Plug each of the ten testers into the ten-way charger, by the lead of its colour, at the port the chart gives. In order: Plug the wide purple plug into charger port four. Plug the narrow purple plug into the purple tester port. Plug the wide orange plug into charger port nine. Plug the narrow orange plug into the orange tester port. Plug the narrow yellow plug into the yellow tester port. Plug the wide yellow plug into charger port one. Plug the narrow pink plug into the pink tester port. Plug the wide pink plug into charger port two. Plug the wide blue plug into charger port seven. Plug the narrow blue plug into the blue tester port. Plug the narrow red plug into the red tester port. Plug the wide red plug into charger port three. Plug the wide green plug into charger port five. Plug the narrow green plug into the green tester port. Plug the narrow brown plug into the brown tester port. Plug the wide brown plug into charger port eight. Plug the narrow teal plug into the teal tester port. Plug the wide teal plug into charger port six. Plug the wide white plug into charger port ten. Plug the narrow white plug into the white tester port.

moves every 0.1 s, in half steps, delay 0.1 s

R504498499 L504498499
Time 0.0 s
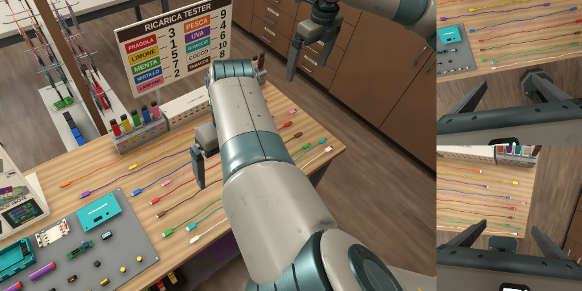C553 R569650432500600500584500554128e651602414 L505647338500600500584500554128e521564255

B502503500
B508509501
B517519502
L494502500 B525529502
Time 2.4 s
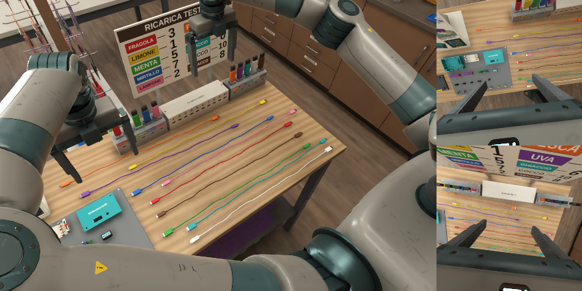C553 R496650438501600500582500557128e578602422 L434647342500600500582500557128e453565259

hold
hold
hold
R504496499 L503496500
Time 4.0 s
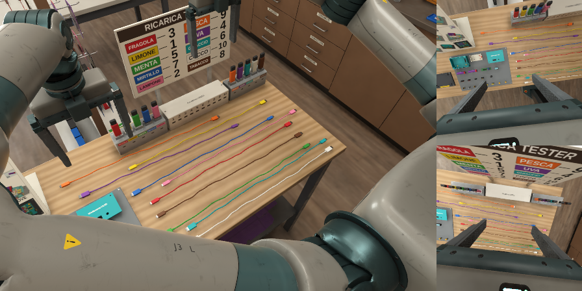C553 R497633438500600500582500557128e578585422 L435630342500600500582500557128e453548259

hold
hold
R525516503504506504460 L506516508503494503460
R550540506509514506460 L507540518507486507460
R579568510514524508460 L509570531511476511460
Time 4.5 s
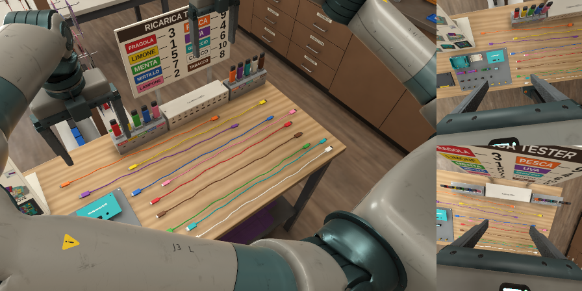C553 R498634438500600501583500556101e579585423 L435631342500600501582500558104e453547259

R602586513517530511460 L510590541516470513460
R613596513519532512460 L510604547517466517460e478526534
R618602511520534511475 L512610548519464518473e474532541
R618604511519534510500 L512612548519462518500e468542550
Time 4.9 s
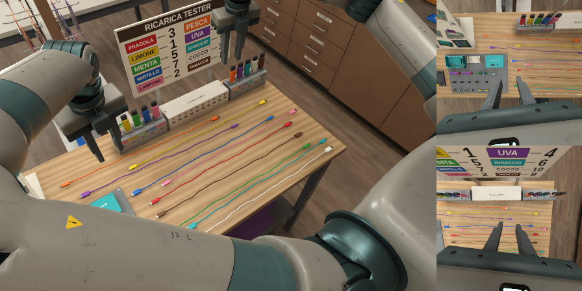C553 R512647440495599511591500542024e597591434 L436645348492599507572501570026e452549263

R616604510520536508500 L511612549519462518500e465548561
R619604510521536507500 L511612549517462520500e466554573
R619604510521536507500 L512612551516462521500e463566584
R620604511523536505500 L513610549514464522500e466570592
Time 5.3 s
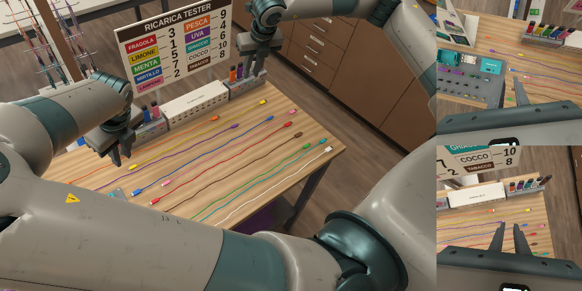C553 R530663442494597524597500524023e616598441 L437663356480597512556501583023e448555271

R615600511521534504500 L513604547513466521500e469578595
R601588509520530503500 L512588539512470520500e477568589
R581570506516524501500 L509570531510476515500
R554544502 L506544520507484510500
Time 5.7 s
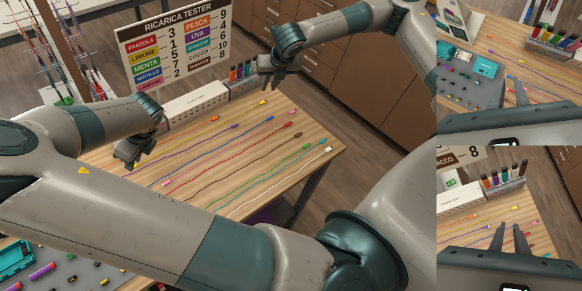C553 R546678444497593536600501507023e629606443 L438678363467593513540501592023e443565284

R530522501506508500500
hold
hold
hold
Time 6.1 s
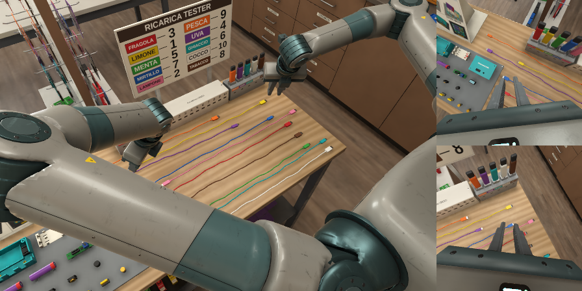C553 R551683444499592539600501502023e632609444 L439683365463592513535500594023e442569290

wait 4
R503496497 L503496497
hold
L503496497
hold
hold
hold
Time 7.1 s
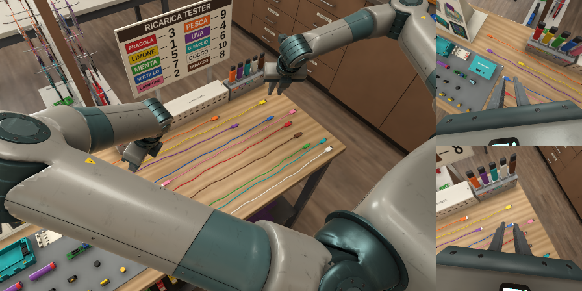C553 R552683444499592539600500502023e633609444 L439683365463592514535500594023e442569290

L499496499
L494492500501502501500
L487488502504502501500
L482484504507504504500e500494489
L473478505509504506500e501492484
L466472506510506507500e503488480
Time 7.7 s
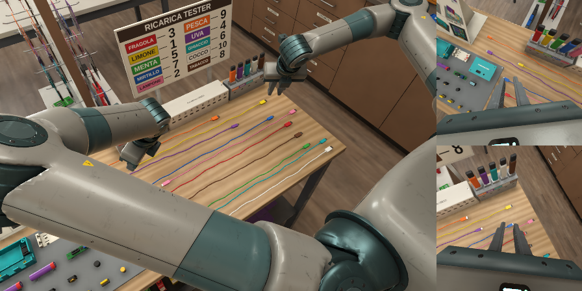C553 R552683444499592539600500502023e633609444 L437681365463592515536499593023e442569289

L458466509513508507500e501488473
L452462509516510510500e501486465
L448456511517512511500e501486459
L442452508517512514500e501488453
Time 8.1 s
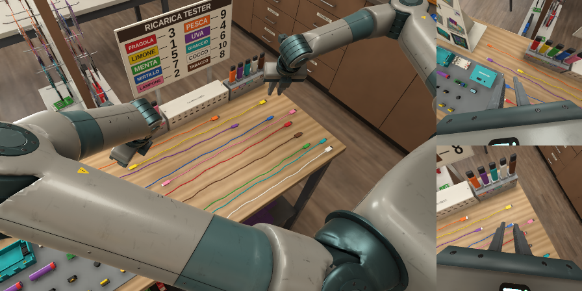C553 R552683444499592539600500502023e633609444 L431677367460589522540494592023e442567284

L439444508519514515500e502488449
L435440506519516515500e502488443
L432434504520518517500e502488438
L432430501520520520500e503488433
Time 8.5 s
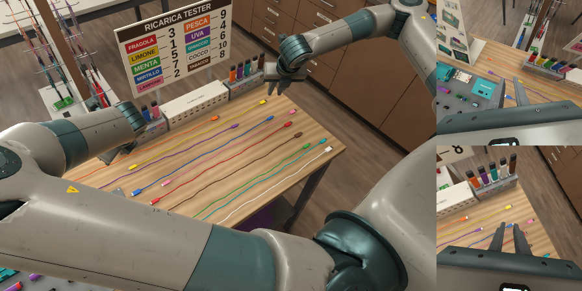C553 R551683444499592539600500502023e633609444 L422670368456583534547489588023e442564275

L432426495520522522500e505490429
L435424492519526524500e506494425
L436422488519528524500e507498421
L440420484517530528500e509502419
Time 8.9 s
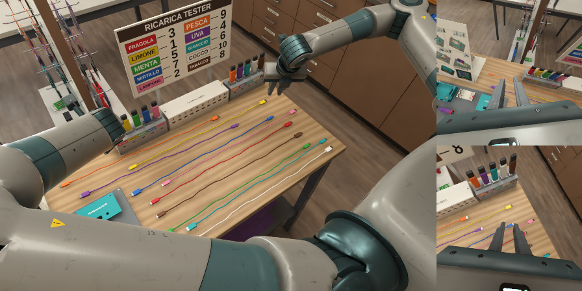C553 R551683444499592539600500502023e633609444 L411659368453574547558485580023e443563264

L445420479516532529500e509506416
L452422475515534534500e510510415
L457424472512538537500
L464428468509540539500
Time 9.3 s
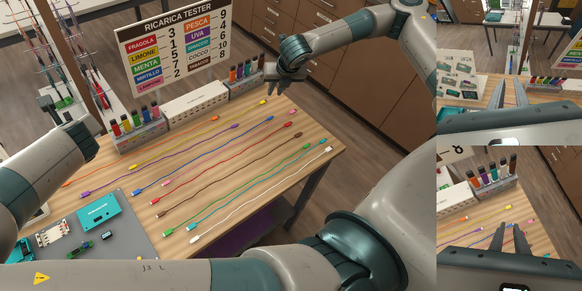C553 R551683444499592539600500502023e633609444 L401647366452563562572488568023e445563250

L471432466506542542500
L480438463503542545500
L487446462502544547500
L495456462499546550500
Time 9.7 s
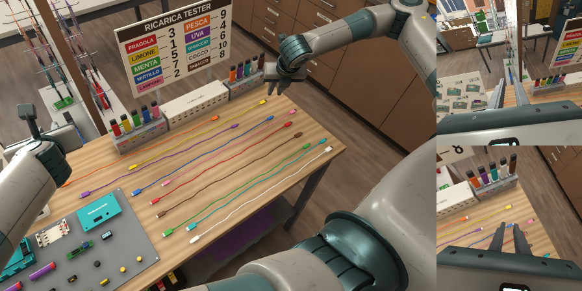C553 R551683444499592539600500502023e633609444 L396637361455550574587503550023e447567236

L504464462498548551500
L514476463496548552500
L524486464496550555500
L534498468495550557500
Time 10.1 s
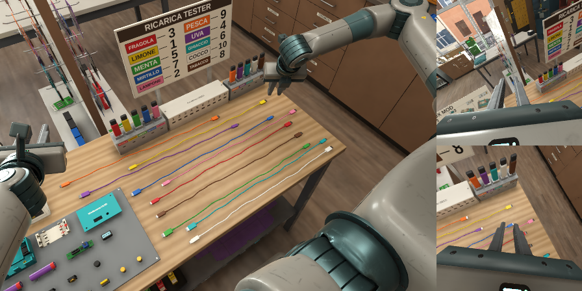C553 R551683444499592539600500502023e633609444 L395631355464539585592527527023e449573223

L542510471494552558500
L551522477492554560500
L558532481492556560500
L566542486492558560500e494586472
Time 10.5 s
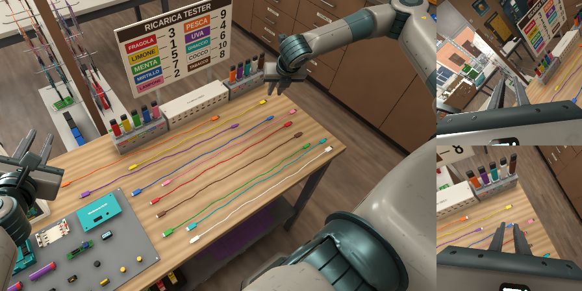C553 R551683444499592539600500502023e633609444 L400632350477533592583555501023e450584214

L572552489494560561500e491588480
L579560493492562562500e489590489
L585568496494562564500e486588500
L586574500494564564500e484588504
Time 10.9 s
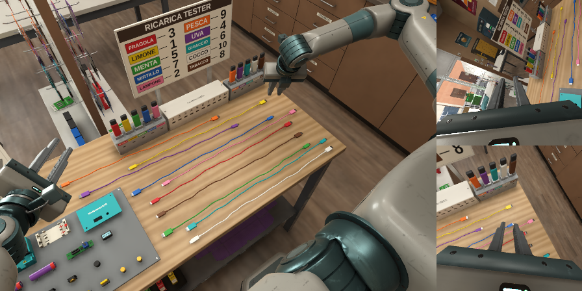C553 R551683444499592539600500502023e633609444 L410639349496532595558578476023e449596210

L589578503494566564500e479586516
L589582506494568564500e478582526
L589584506494570564500e475578534
L584586506495570565500e472574540
